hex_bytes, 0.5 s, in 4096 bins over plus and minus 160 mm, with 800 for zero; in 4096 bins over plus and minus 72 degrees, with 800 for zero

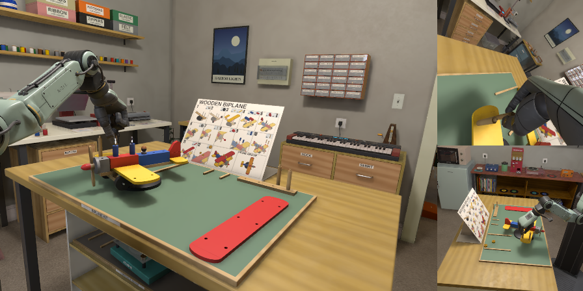R -335 197 905, 24 97 -4, 6 3 100, 0, tips 20 41 149, 22 67 150, 8 54 76, -14 52 68. Base. Camera 332, 1 22 98, 100 -5 0

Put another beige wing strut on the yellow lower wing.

80B80282B800800800FFF7F87C080C7F5841815800800800800800800800800800
